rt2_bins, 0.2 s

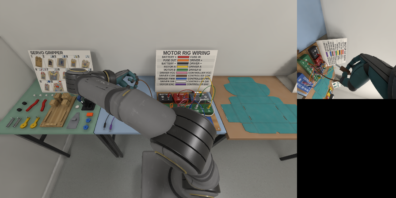R 361 200 348, -5 -78 -62, 98 -17 13, 0, tips 16 32 90, 16 51 91, 5 38 52. Base. Head 0 52. Camera 14 160 701, 62 0 -79, 0 -100 0

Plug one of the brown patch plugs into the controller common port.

0 130 147 135 128 128 143 255 128 129 127 128 128 128 128 128 128 128 128 128 128 128
